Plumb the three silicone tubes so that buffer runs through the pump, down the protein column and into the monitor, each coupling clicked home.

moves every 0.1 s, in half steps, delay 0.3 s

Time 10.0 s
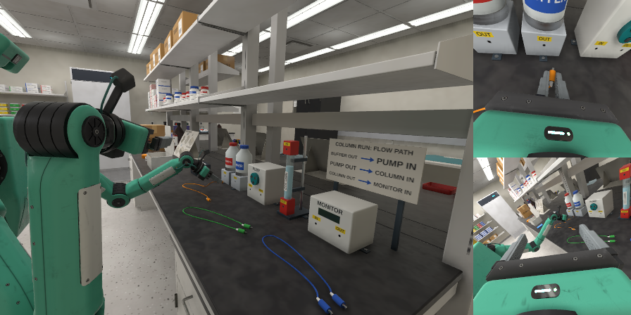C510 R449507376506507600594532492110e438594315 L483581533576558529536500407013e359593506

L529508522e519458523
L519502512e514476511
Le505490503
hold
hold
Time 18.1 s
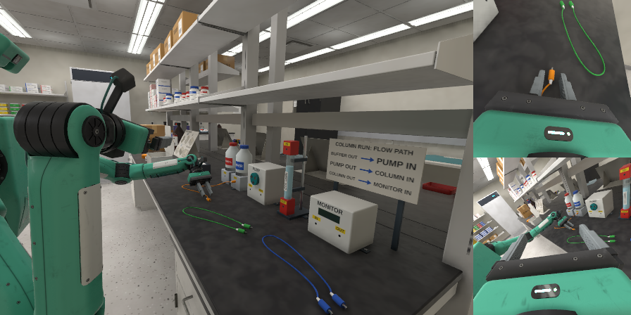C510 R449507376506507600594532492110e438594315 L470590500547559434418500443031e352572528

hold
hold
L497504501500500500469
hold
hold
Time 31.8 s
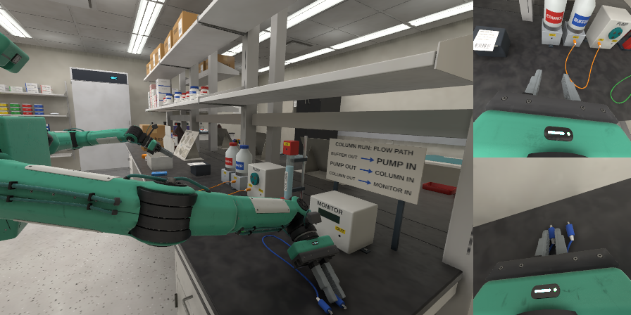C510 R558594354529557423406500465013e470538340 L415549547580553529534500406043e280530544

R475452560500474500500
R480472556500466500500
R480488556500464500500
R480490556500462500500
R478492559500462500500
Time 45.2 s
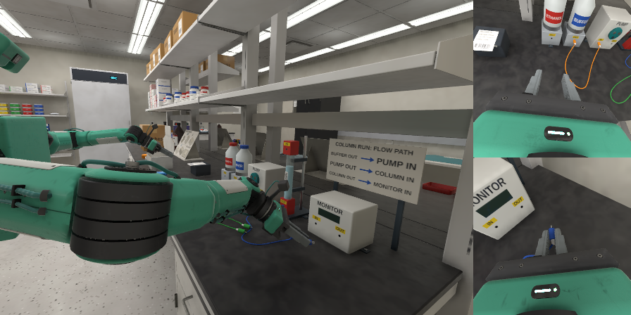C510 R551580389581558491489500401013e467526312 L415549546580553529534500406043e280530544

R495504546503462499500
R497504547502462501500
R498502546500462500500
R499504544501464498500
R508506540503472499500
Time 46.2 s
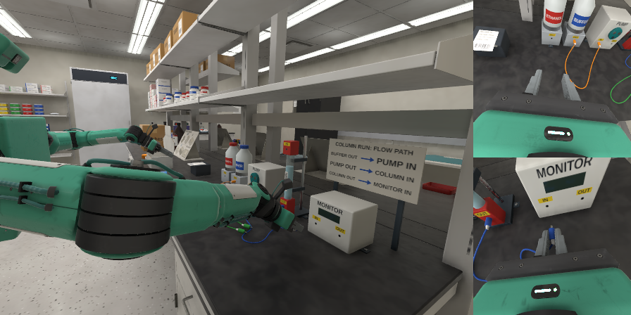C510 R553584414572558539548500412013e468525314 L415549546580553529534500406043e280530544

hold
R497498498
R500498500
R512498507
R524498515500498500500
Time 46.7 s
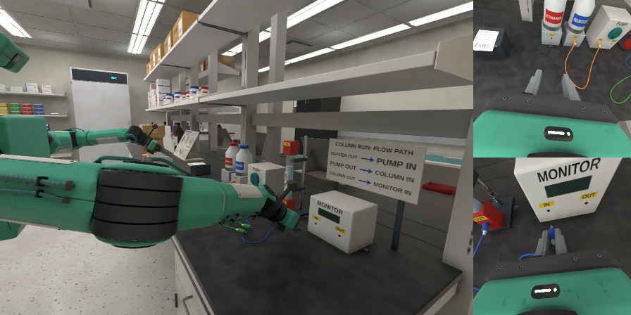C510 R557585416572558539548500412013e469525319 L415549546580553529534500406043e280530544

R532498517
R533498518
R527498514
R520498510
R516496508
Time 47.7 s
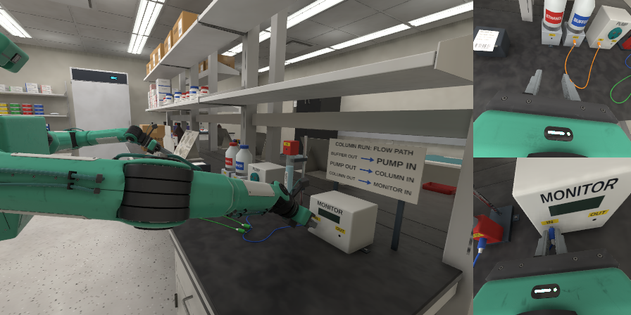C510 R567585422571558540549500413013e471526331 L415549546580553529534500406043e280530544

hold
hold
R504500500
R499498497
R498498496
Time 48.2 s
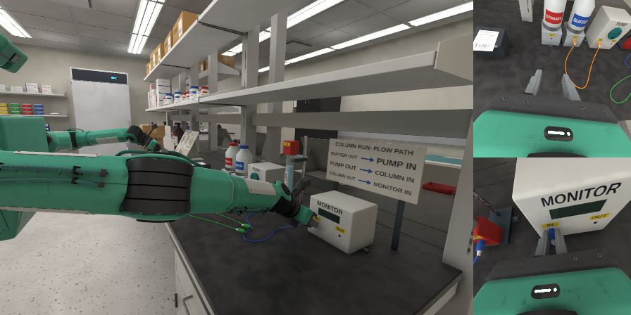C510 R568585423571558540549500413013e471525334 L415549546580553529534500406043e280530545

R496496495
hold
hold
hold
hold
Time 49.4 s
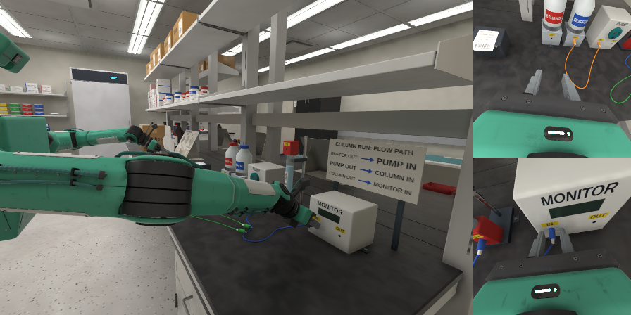C510 R568585423572557540549499413030e471525332 L415549546580553529534500406043e280530544

R434464478502504501503
R425466489500512500507
R428478503499524502500e499490494
R432488519499534502505
R434490527500538500500
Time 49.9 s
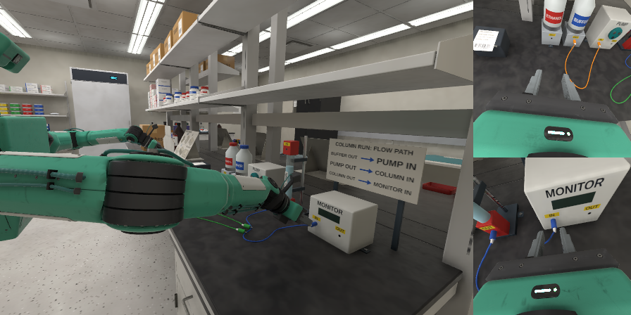C510 R558579419572557538547500412037e470523323 L415549546580553529534500406043e280530544

R432492531500540500505
R428496529499540502500
R427500530499540502503e505502579
R427504530499540502500e503502586
R427508530498540499500
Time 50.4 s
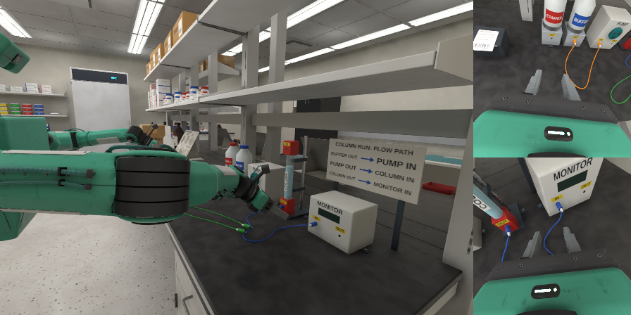C510 R542576424580557517521500402047e470522327 L415549547580553529534500406043e280530544

R426512529498538499500
R427516528499538502500
R427518528499540502500e486516590
R427520528499538502500e482502597
R428520526500536500500e479488595
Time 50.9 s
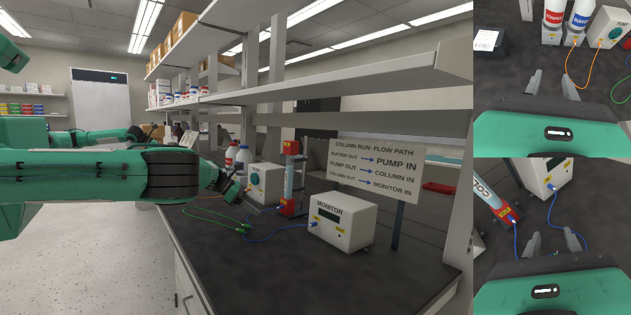C510 R521578433581557485482500402050e471524347 L415549547580553529534500406043e280530544

R440516522500532500500e478490581
R457510516500524500500e481494561
R474506508500514500500e486496538 Le503500502
Re493496519
hold
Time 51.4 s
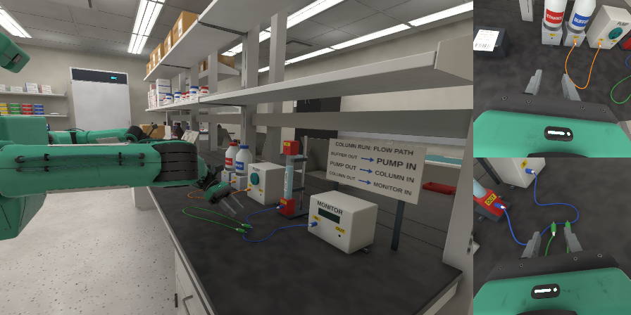C510 R504583440572558461452500412050e466523370 L415549547580553529534500406043e280530544

hold
hold
R510504492502500501493
R522508483502500501478
R537516474
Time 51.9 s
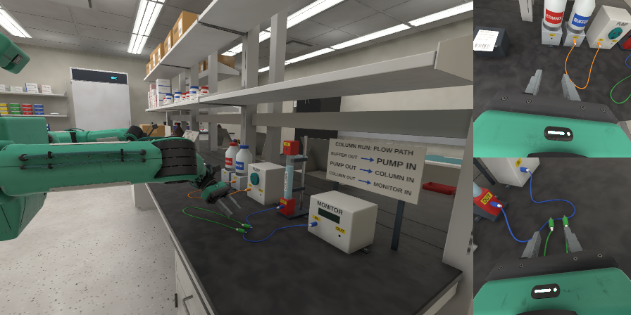C510 R501584441570558458449500414050e465522374 L415549546580553529534500406043e280530545

R544520471500502500497
R537522474
R526522481
R514520490
R504514493
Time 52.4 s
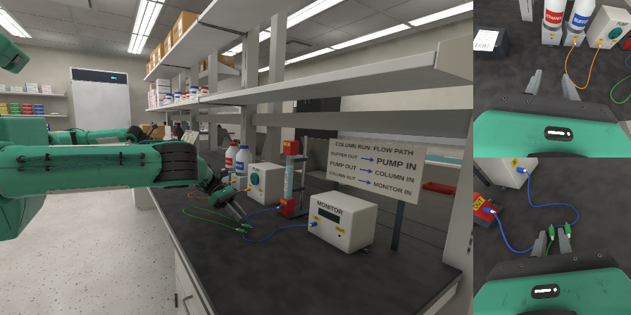C510 R510588436569558458448500415025e466524371 L415549546580553529534500406043e280530545

R497506493
R496502491
R498504492
R499510494
R499512497 L499498497
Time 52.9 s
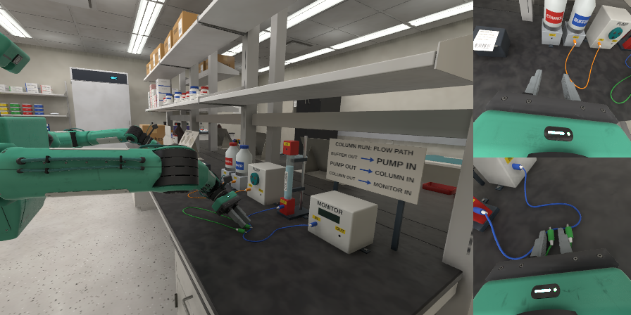C510 R512592434570558458448500415025e466527370 L415549547580553529534500406043e280530544

R499510497
R499504497
hold
hold
R499504497500500500475
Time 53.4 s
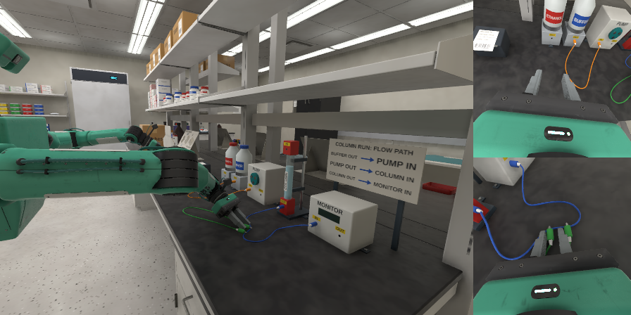C510 R512594434570558458448500415024e466528369 L415549547580553529534500406043e280530544

hold
hold
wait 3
R501490503501498503500
R500472512501496503500
R500450526500492500500
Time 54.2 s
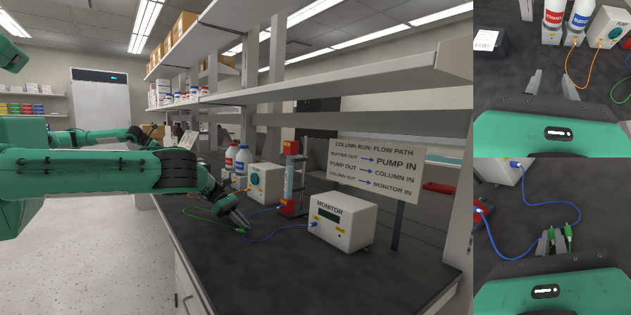C510 R512594434570557457448500415013e466528370 L415549547580553529534500406043e280530545

R499440539501486498500
R500452545501476498500
R500470545500468500500
R503484544500464500500
R503486549503464499500
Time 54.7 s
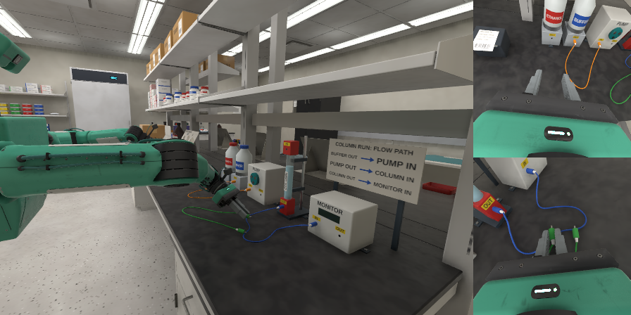C510 R512584441573558463455500411013e466523371 L415549547580553529534500406043e280530544

R500488549503464499500
R499490551500462500500
R499494551500462500500e499492502
R501496552501464498500e498494503
R500496554503464499500e499498506
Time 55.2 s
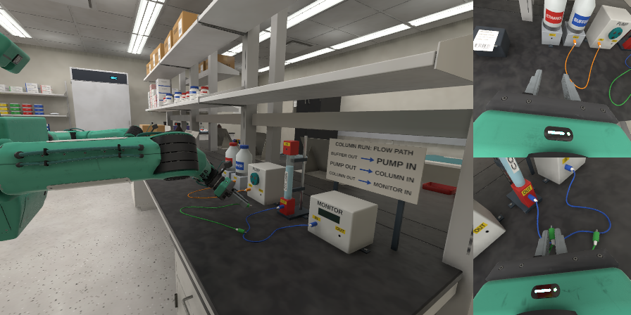C510 R513581454581558488486500401013e466519371 L415549547580553529534500406043e280530545

R499500556502464501500
R498502557500462500500
R498506557501462498500
R500506554503464499500
R502508550503466499500
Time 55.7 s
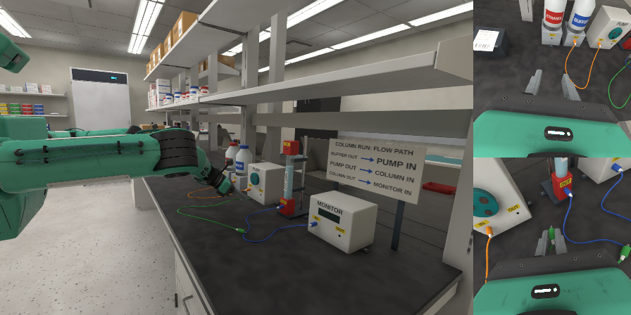C510 R513581469580558515519500402013e466517371 L415549547580553529534500406043e280529544

R510510544500474500500
R524512538500484500500
R529510530e488516528
R528508520e488512528
R517504506
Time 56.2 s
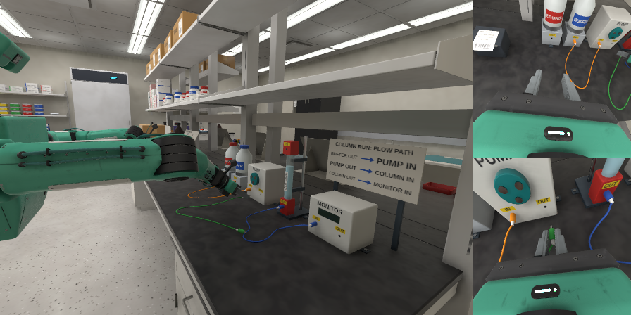C510 R515583483573558537546500411013e465520373 L415549546580553529534500406043e280529545

hold
hold
hold
R511496505500498500500
R524496510501496498500
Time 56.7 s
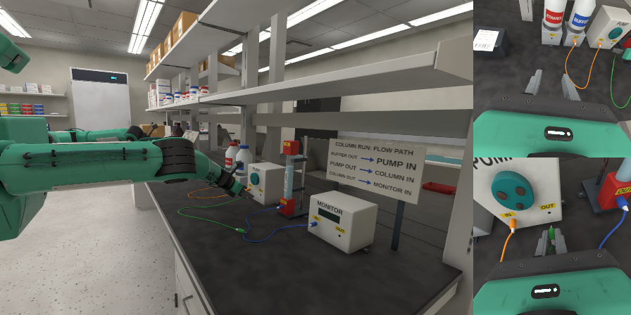C510 R519585487572558539547500412013e463523378 L415549547580553529534500406043e280530544

R529496513
R528496512
R521494511500498500500
R517496506
R516498505
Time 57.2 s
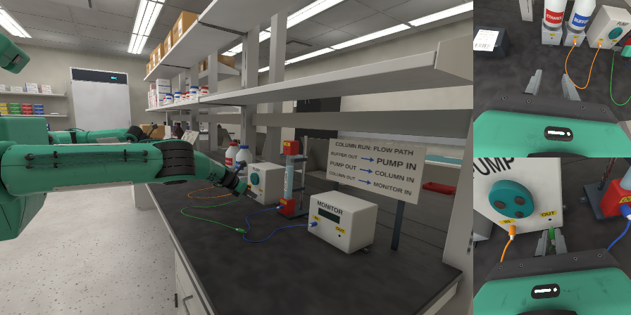C510 R524585490572557540549500413013e462524380 L415549547580553529534500406043e280530544

R516498508
R521498508
R524500508
R522500506
hold
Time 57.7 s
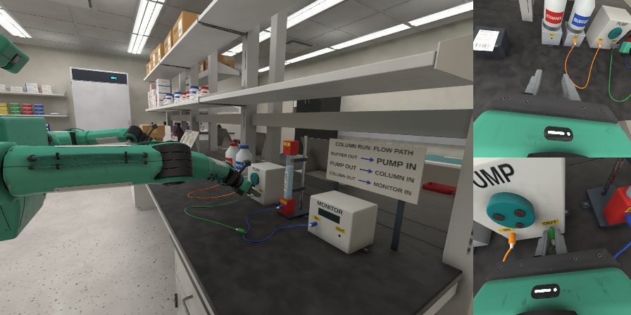C510 R528585492571558540549500413013e460526384 L415549546580553529534500406043e280530544

hold
R507498500
R500498496
R499496494
R497496493
hold
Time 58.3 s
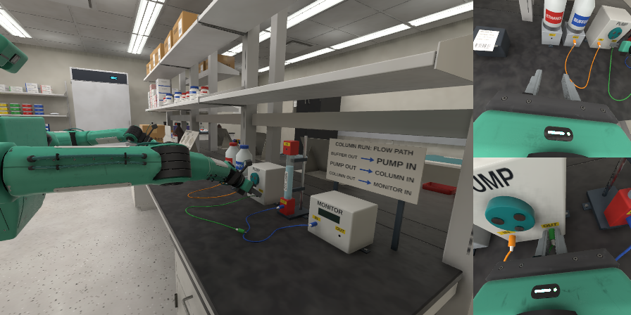C510 R529585493571558540549500413013e460527386 L415549546580553529534500406043e280530545

hold
hold
hold
R498496496501500498517
hold
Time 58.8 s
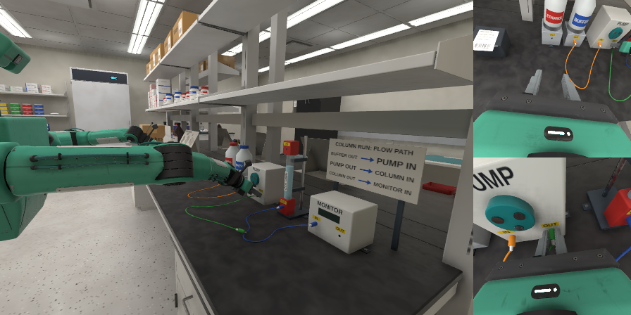C510 R529585493571557541550500413013e460527385 L415549547580553529534500406043e280530545

hold
R499496494
R491492492
R476482485
R459472472500502500500e513468471
R444464454501506503503e517458457 Le504506500
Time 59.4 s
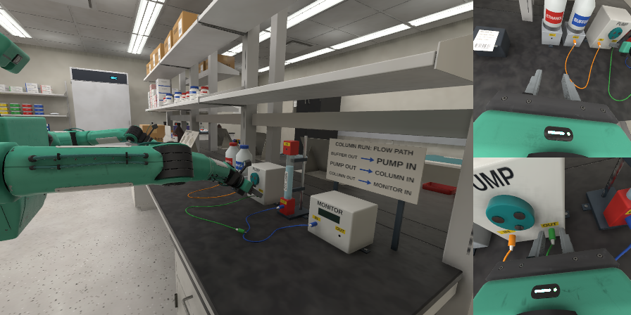C510 R529585492571557541550500413030e461527384 L415549546580553529534500406043e280530544

R446466443499514502507e515464460
R458480439499528502500e506478478
R470488439499538502505e499482497
R474494435499540502500
R475494430499540502505
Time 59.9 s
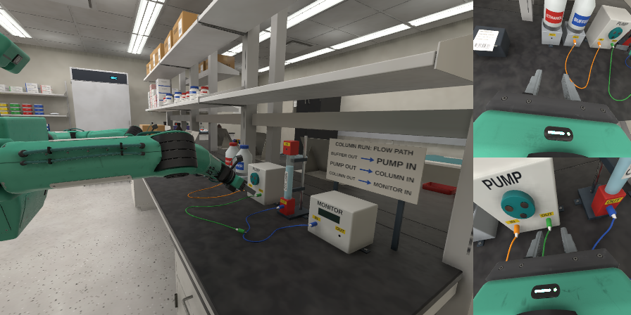C510 R519578484573557537545500411037e465518374 L415549546580553529534500406043e280530544

R474496428499542502500
R474500428499542502503
R473504429499542502500
R473510429499542502500
R470512430499542502500
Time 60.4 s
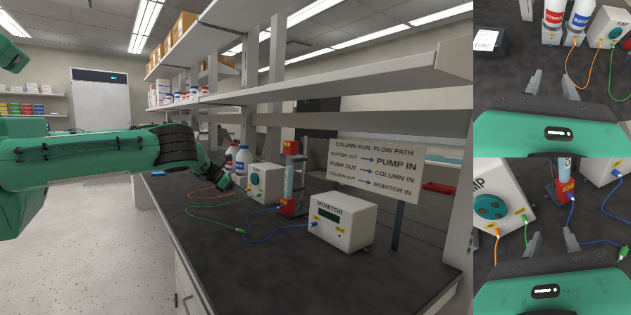C510 R511576467581558510512501401047e465514372 L415549547580553529534500406043e280530545

R470516430499542502500
R469518429499542502500
R469522429499540502500
R471522433499538502500e501510498
R475518442499534502500e499502506
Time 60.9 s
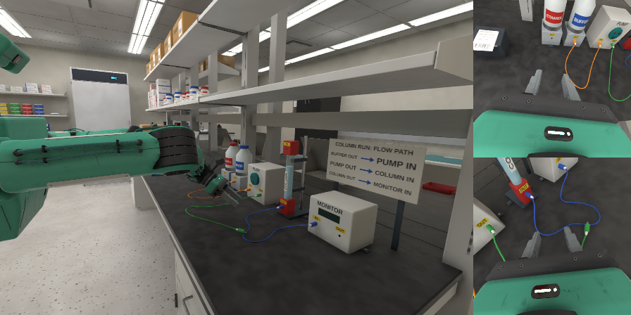C510 R505578451579559484479501402050e466516371 L415549547580553529534500406043e280530544

R479512459500526500500e496492510
R487506475500516500500
R496500488
hold
hold
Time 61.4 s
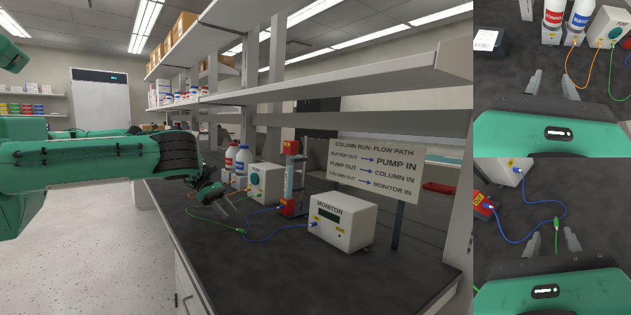C510 R497584434569559458448500415050e466518370 L415549546580553529534500406043e280530544

hold
R509506489500500500495
R522514480500500500484
R537524471
R543530468500498500497
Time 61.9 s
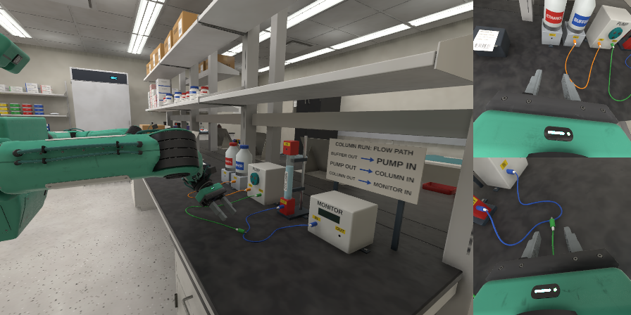C510 R497584433567559456445500416050e466517370 L415549547580553529534500406043e280530544

R537532471
R524530480
R511524490
R503516495
R499508497
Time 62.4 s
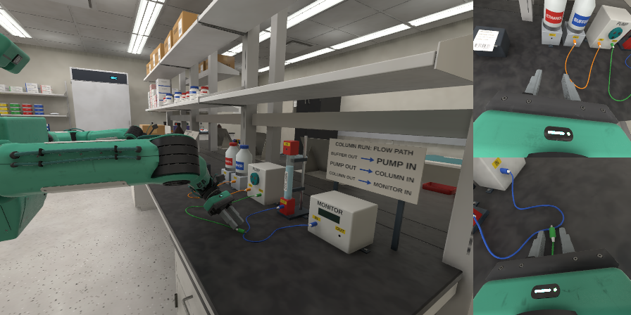C510 R506590427568559456446500416031e468521365 L415549546580553529534500406043e280530545

hold
hold
R499504497500500500469
hold
hold
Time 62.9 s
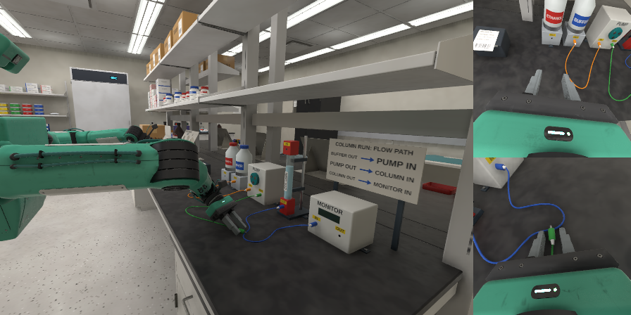C510 R507594426568559456446500416031e468523364 L415549547580553529534500406043e280530544

R499504497501500503500
hold
hold
R503488499502498501500
R508468503502496501500
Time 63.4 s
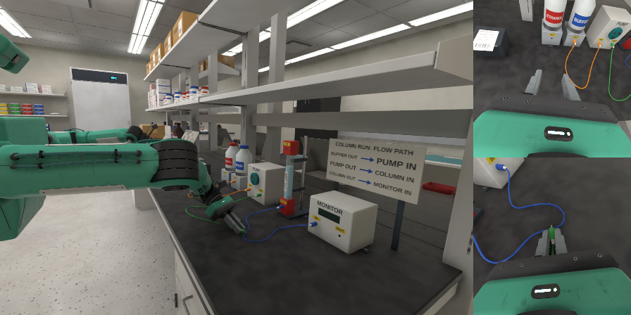C510 R507594426568558456446500416012e468523365 L415549547580553529534500406043e280530545

R514440508500490500500
R516422512500486500500
R520422517500476500500e500450481
R523428519501468498500e500448474
R525432520501464498500
